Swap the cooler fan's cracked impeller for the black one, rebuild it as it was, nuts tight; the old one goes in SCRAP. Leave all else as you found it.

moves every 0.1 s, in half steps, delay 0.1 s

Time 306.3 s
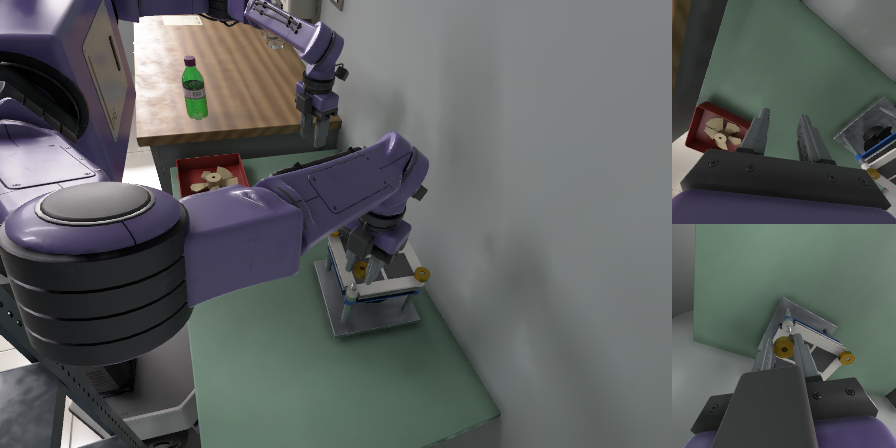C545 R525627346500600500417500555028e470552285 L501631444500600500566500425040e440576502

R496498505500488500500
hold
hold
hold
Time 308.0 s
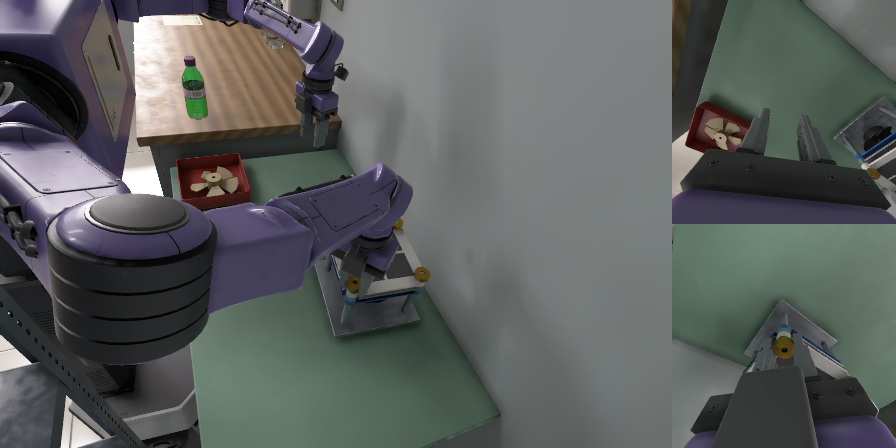C545 R525641347500600500412500547027e473556287 L501631444500600500566500425040e440576502

R500504500500594500500e502492504
R500504500500632500500
R500504500500644500500
R500504500500648500500e503480510
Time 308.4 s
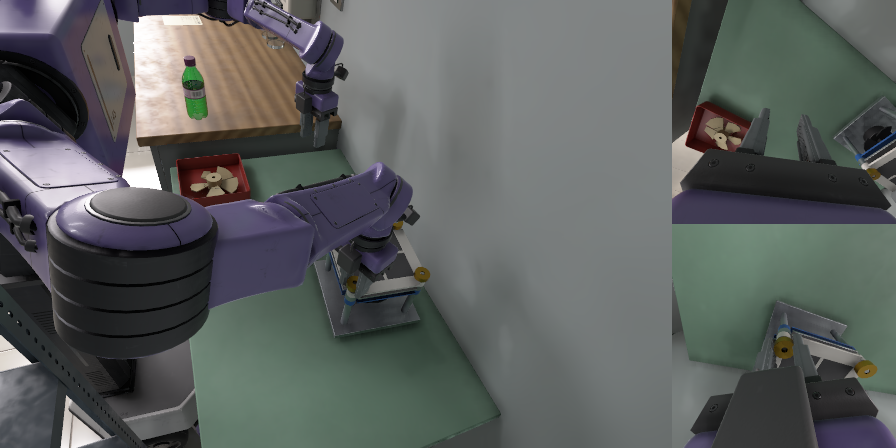C545 R524641347500600500429500571027e473555288 L501631444500600500566500425040e440576502

R500504500500650500500
R501504498500650500500
R501504498500650500500
R500504497500650500500e503472517
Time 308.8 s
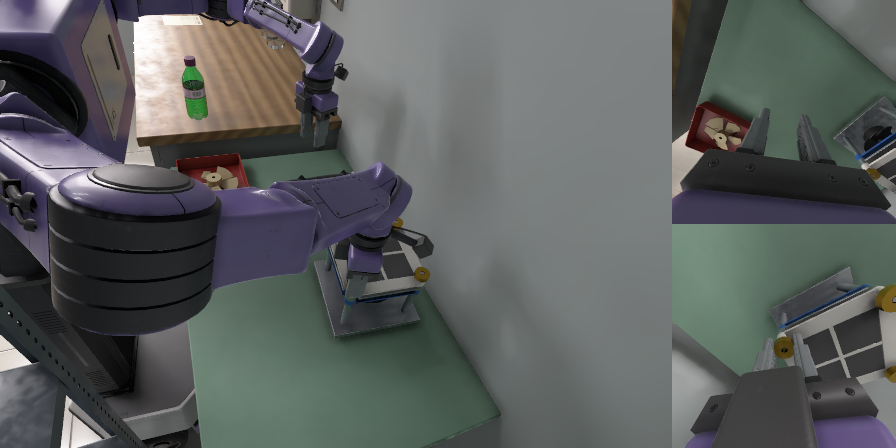C545 R524641347500600500514500599027e474551290 L501631444500600500566500425040e440576502

R500504497500650500500
R500504497500650500500e503472520
R500504497500650500500
R500504497500650500500
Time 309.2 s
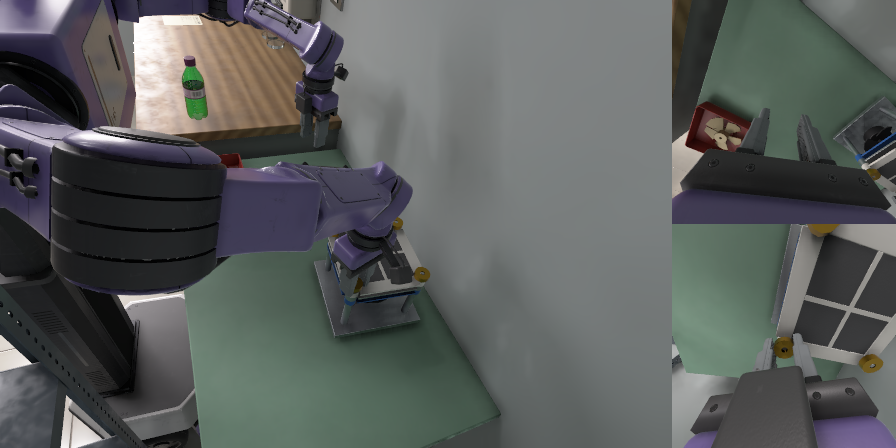C545 R524641347500600500583500555027e474546293 L501631444500600500566500425040e440576502

R500504497500650500500e503462530
R500504497500650500500
R500504497500648500500e502462534
R498504496500648500500
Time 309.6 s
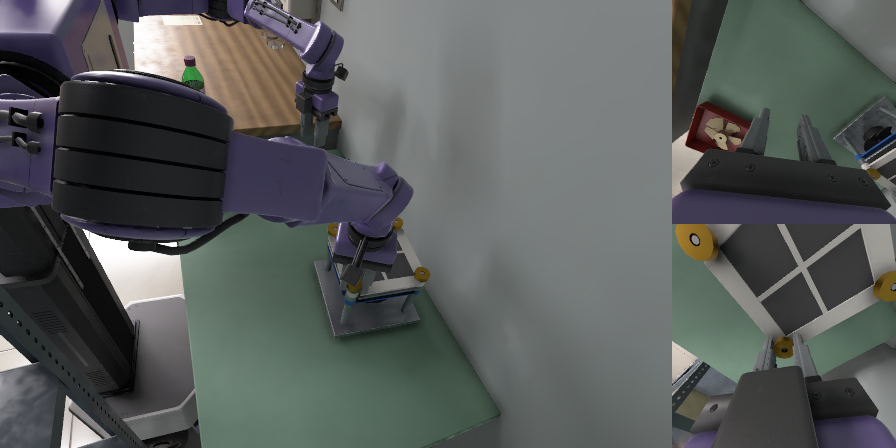C545 R525641347500600500597500475027e475540298 L501631444500600500566500425040e440576502

R498502496500650500500
R498502496500650500500e501456553
R498502496500650500500
R498502496500650500500e502462558
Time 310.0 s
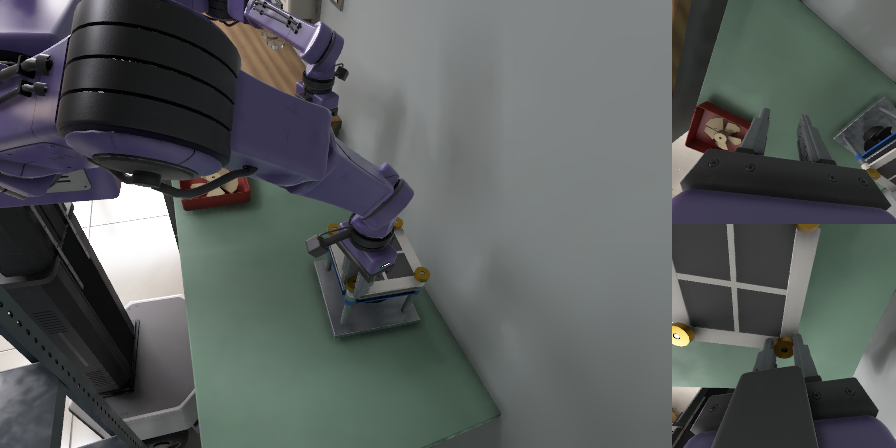C545 R525641347500600500556500417027e475532305 L501631444500600500566500425040e440576502

R498502496500650500500
R497502498500650500500
R497502498500650500500e499470569
R497502498500650500500
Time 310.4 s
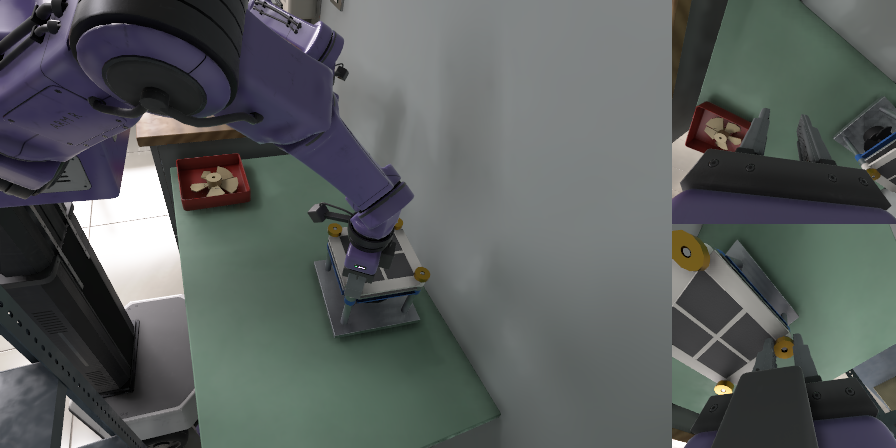C545 R525641347500600500465500406027e475526315 L501631444500600500566500425040e440576502

R498502499500650500500
R498502499500650500500
R498502499500650500500e496486569
R498502499500648500500
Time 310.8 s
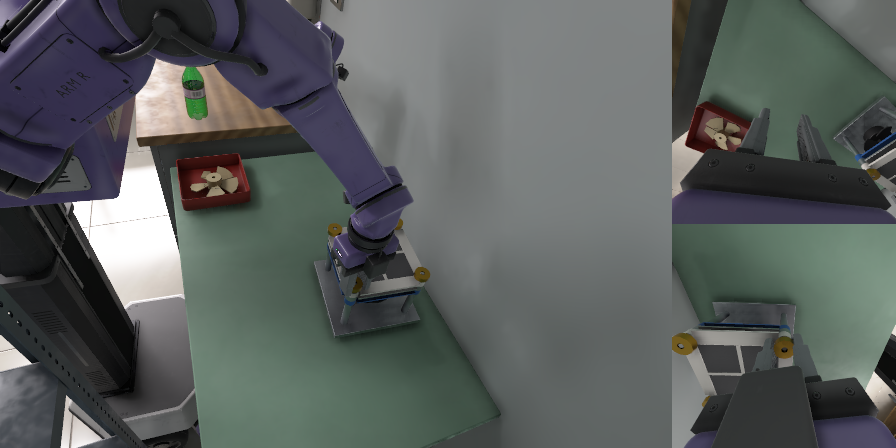C545 R525641347500600500411500454027e474522327 L501631444500600500566500425040e440576502

R498502499500640500500
R500502500500602500500
R501502498500556500513
hold
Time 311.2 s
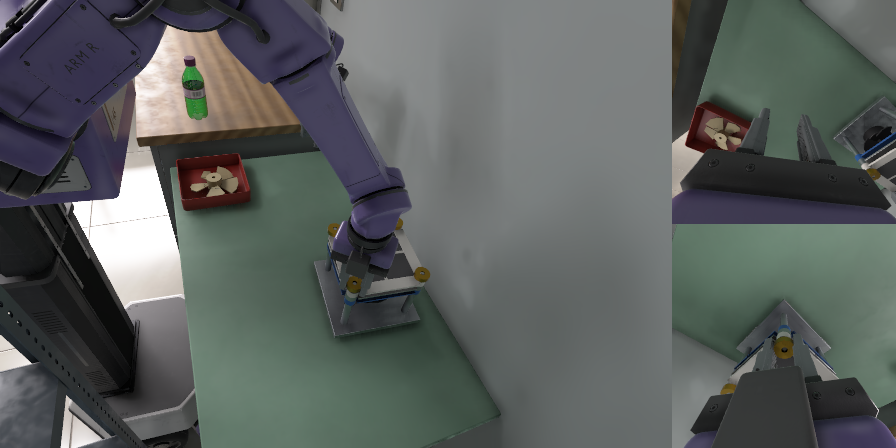C545 R524641347500600500406500533027e473520337 L501631444500600500566500425040e440576502

R501502498
hold
R500500500500492500500
R499500502500454500500
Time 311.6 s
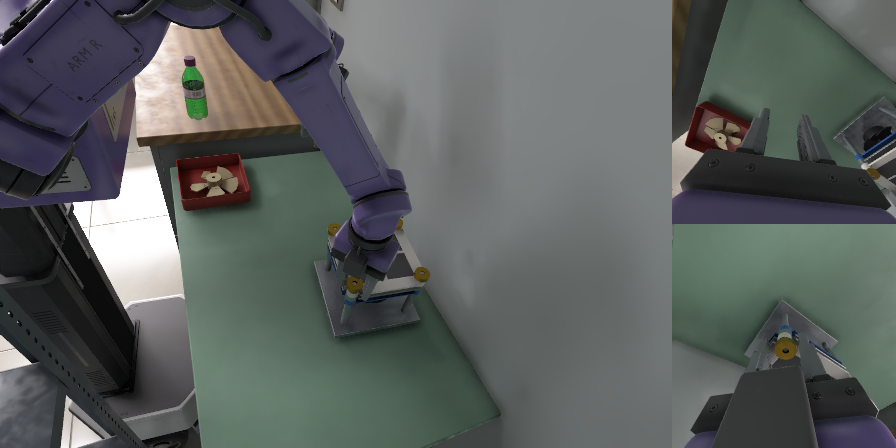C545 R525642347500600500412500547040e473520339 L501631444500600500566500425040e440576502

R499500502500410500500e503502455
R500500500500374500500
R498500499500358500500
R498500499500352500500
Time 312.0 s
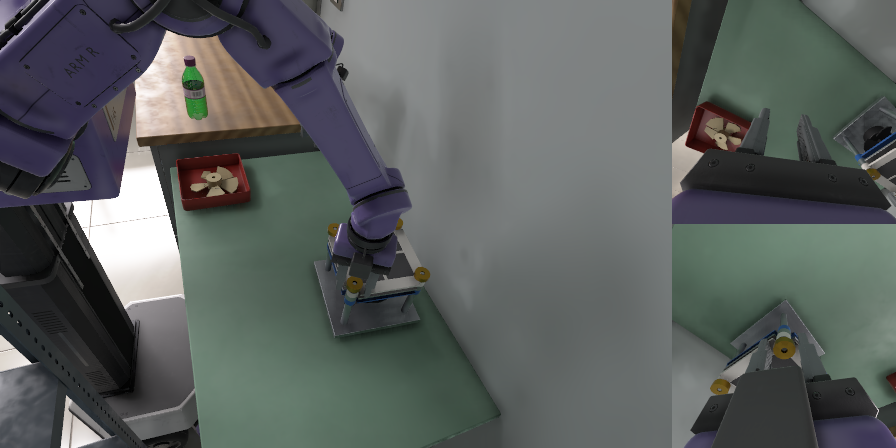C545 R524642347500600500401500510040e474521333 L501631444500600500566500425040e440576502

R500500500500352500500e503518428
R500500500500352500500
R500500500500354500500e503530422
R500500500500354500500
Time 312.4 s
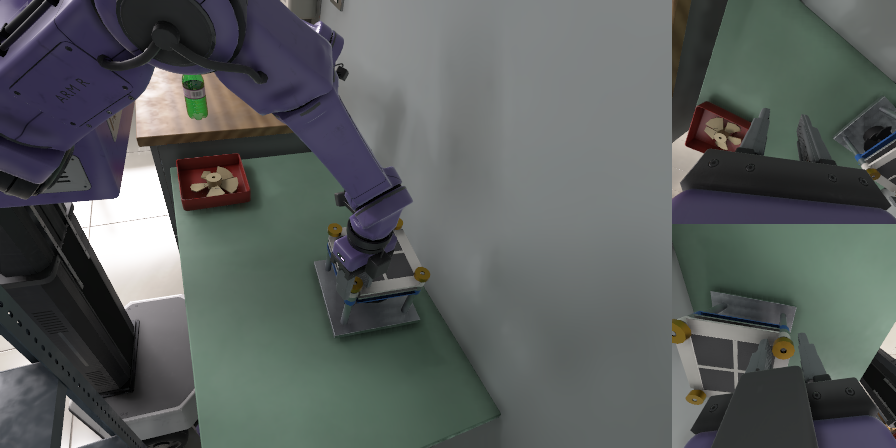C545 R524642347500600500426500433040e475523322 L501631444500600500566500425040e440576502

R500500500500354500500
R500500500500352500500e500540433
R500500500500352500500
R500500500500352500500
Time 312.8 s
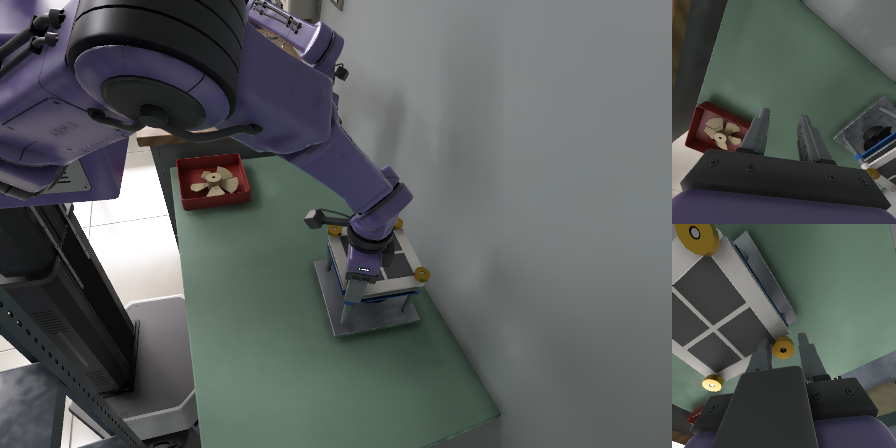C545 R524641347500600500500500400040e475529311 L501631444500600500566500425040e440576502

R500500500500354500500e499544444
R500500500500354500500
R500500500500354500500
R500500500500352500500e496544458
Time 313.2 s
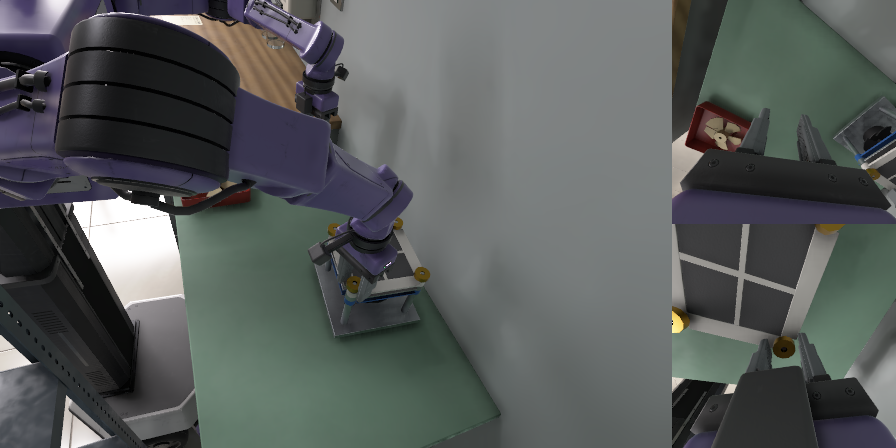C545 R524641347500600500574500433040e475536301 L501631444500600500566500425040e440576502

R500500500500352500500
R500500500500352500500
R500500500500352500500e494538468
R500500500500352500500
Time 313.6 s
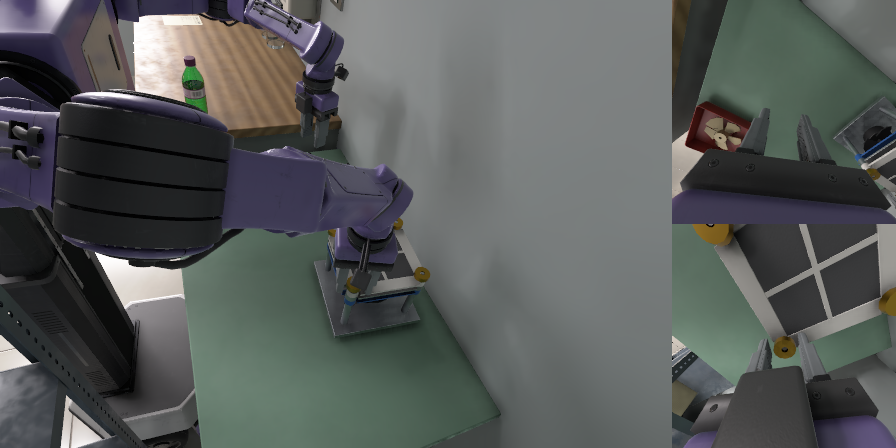C545 R524642347499600500600501500040e475543295 L501631444500600500566500425040e440576502

R500500500500352500500
R500500500500352500500
R500500500500354500500e494532478
R500500500501352498500
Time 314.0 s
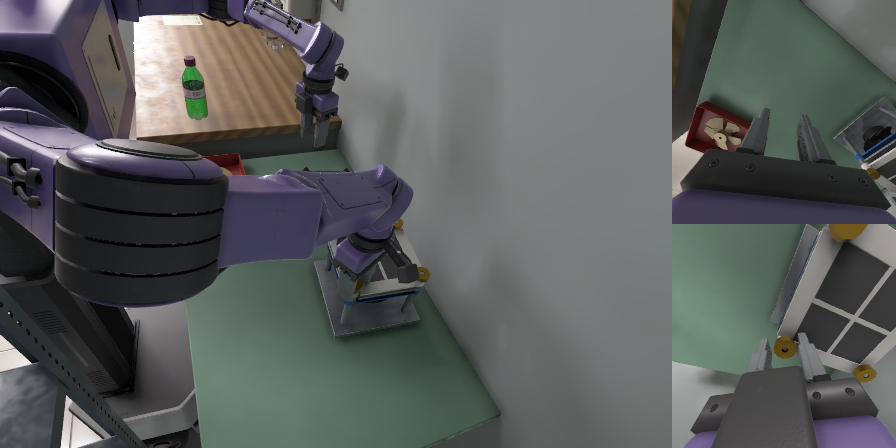C545 R525641347500600500559501581040e474548292 L501631444500600500566500425040e440576502

R498500499500352500500
R498500499500352500500
R500500500500352500500
R499500502500352500500e495526486
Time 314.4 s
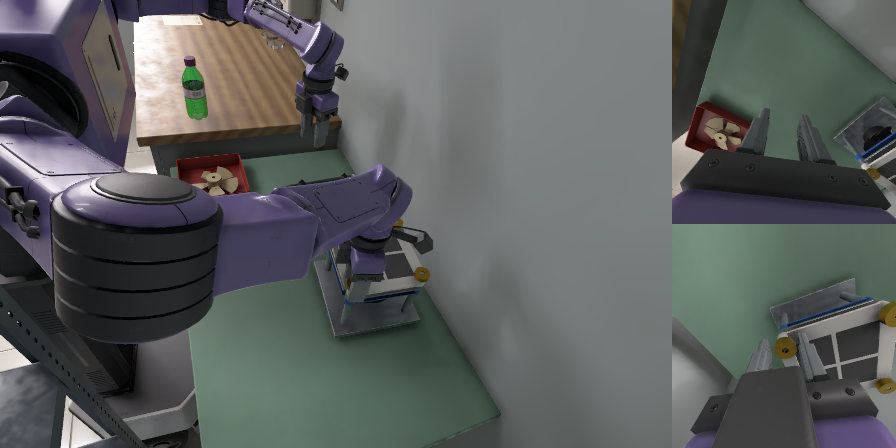C545 R525641347500600500490500599040e474553289 L501631444500600500566500425040e440576502

R500500500500360500500
R500500500500400500500
R500500500500444500500
hold
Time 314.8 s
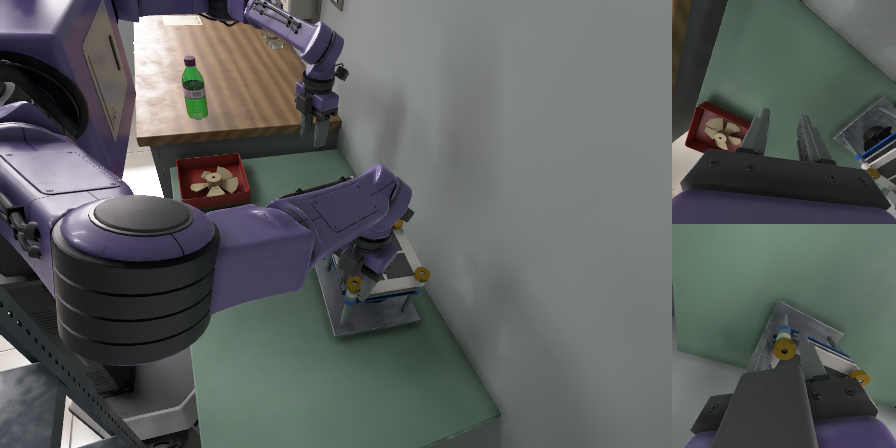C545 R524642347500600500417500556040e473557287 L501631444500600500566500425040e440576502

R500500500500494500460
hold
hold
hold
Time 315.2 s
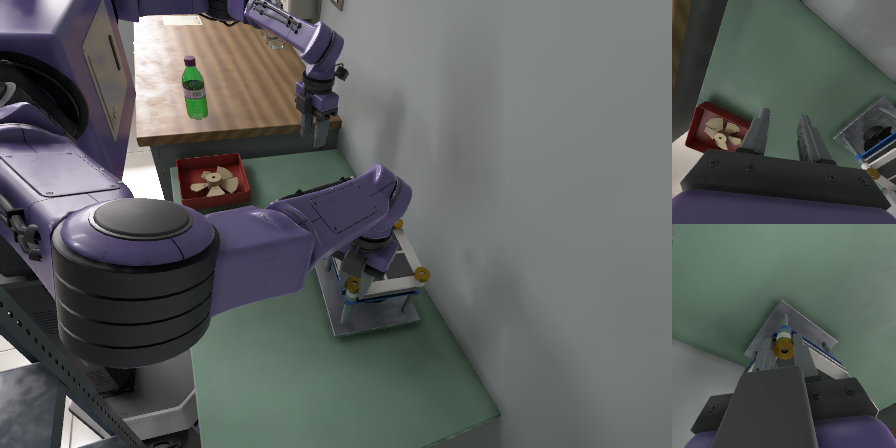C545 R525641347500600500412500547027e473557287 L501631444500600500566500425040e440576502

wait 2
R500500500500548500500
R500500500500594500500
R500500500500632500500e502484507
R500500500500644500500
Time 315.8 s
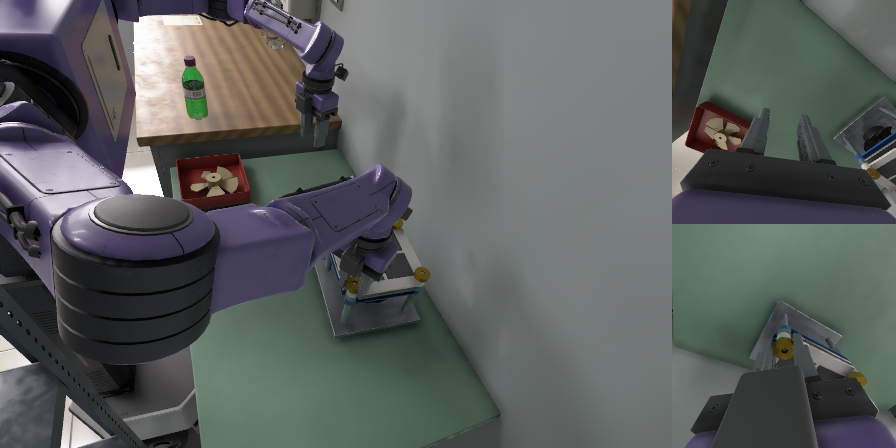C545 R524641347500600500423500564027e473556288 L501631444500600500566500425040e440576502

R500500500500646500500
R501500498500648500500
R501500498501648498500e502476511
R501500498501648498500
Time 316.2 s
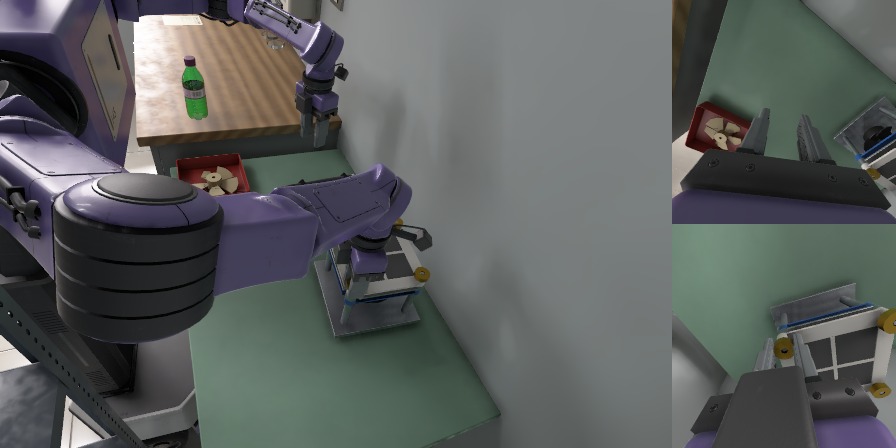C545 R524641347500600500494500600027e474552289 L501631444500600500566500425040e440576502

R500500497500648500500
R500500497500648500500e503472517
R500500497500648500500
R500500497500648500500
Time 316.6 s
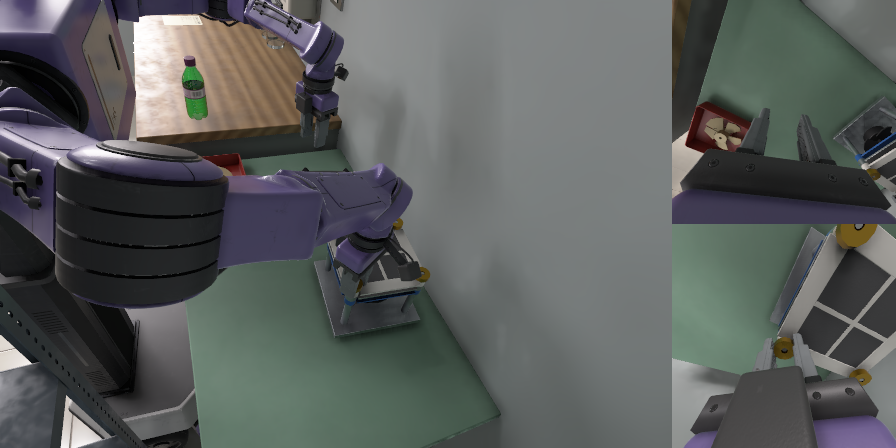C545 R524642347500600500570500571027e475548292 L501631444500600500566500425040e440576502

R500500497500648500500e502466524
R500500497498648499500
R500500497498648499500e503464530
R498500496498648499500
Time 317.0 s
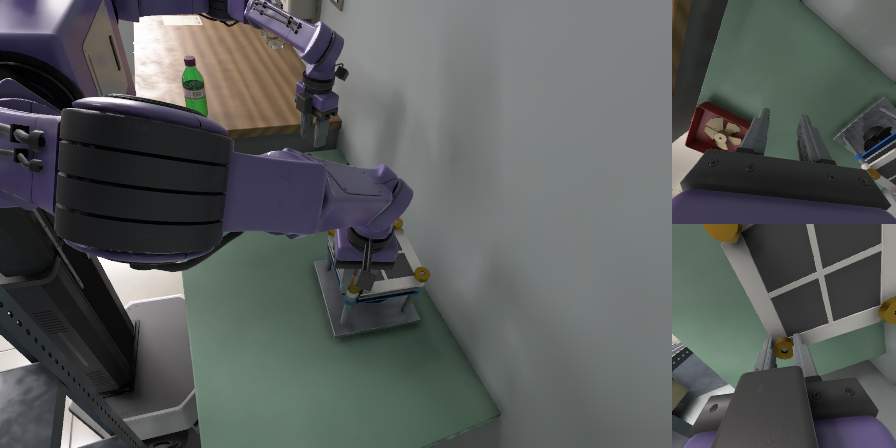C545 R525642347500600500600500496027e475542296 L501631444500600500566500425040e440576502

R498500496500648500500
R498500496500648500500e501456546
R498500496500648500500
R498500496500648500500e501458556
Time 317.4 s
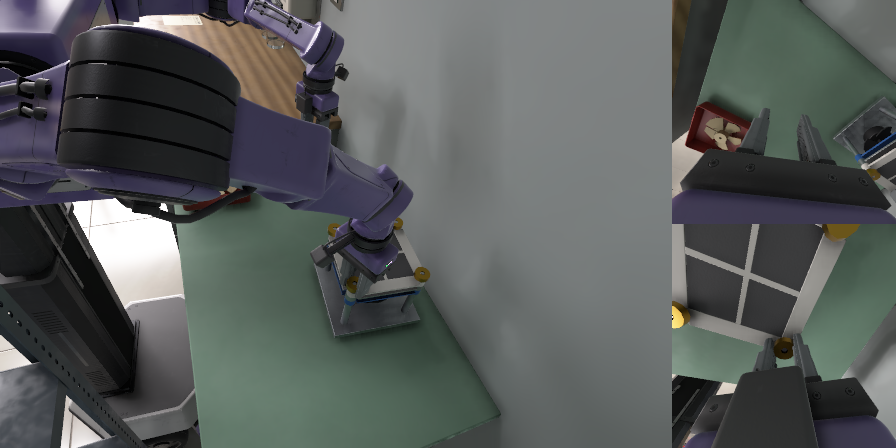C545 R525642347500600501571500430027e475535302 L501631444500600500566500425040e440576502

R498500496500648500500
R497500498500648500500e501460563
R497500498500650500500
R497500498500648500500
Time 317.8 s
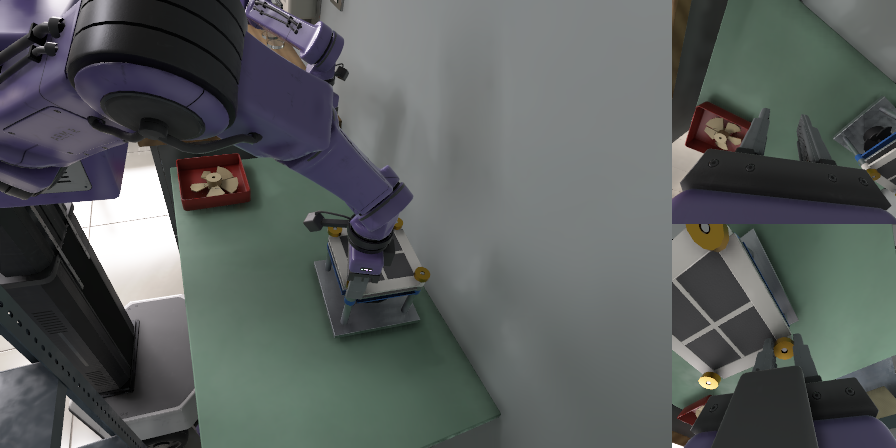C545 R525642347500600500496500400027e475528312 L501631444500600500566500425040e440576502

R497500498500648500500e496472569
R497500498500648500500
R498500499500648500500
R498500499500648500500
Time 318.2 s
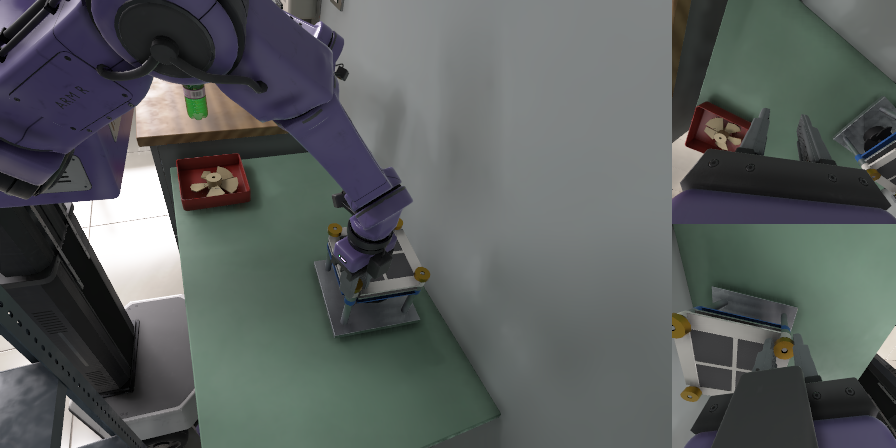C545 R525642347500600500417500445027e475523323 L501631444500600500566500425040e440576502

R498500499500648500500e496486569
R498500499500640500500
R500500497500602500500
R501500498500556500513
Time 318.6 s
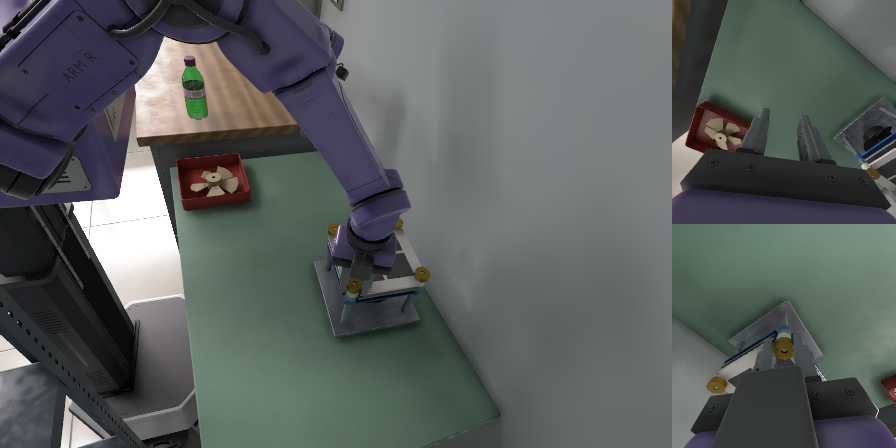C545 R524642347500600500403500525027e474521334 L501631444500600500566500425040e440576502

hold
R500500500
hold
R499500502500492500500
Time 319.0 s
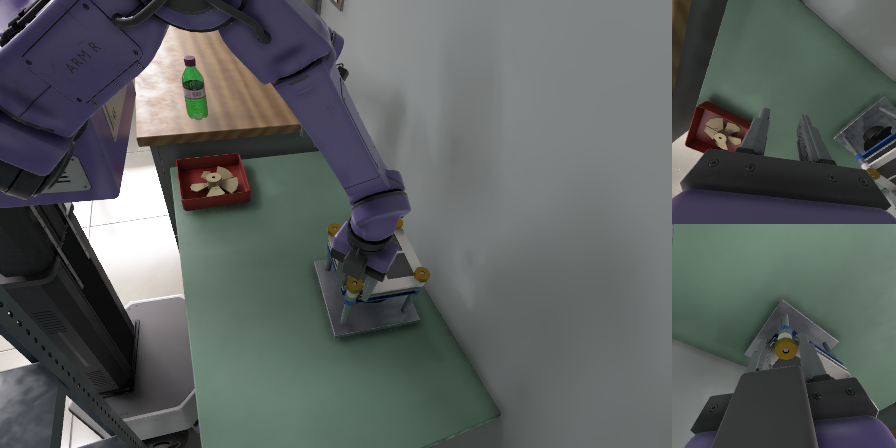C545 R525642346500600500412500548040e474520337 L501631444500600500566500425040e440576502

R499498502499454502500
R499500502499408502500
R498500499500372500500e505508439
R498500499500358500500
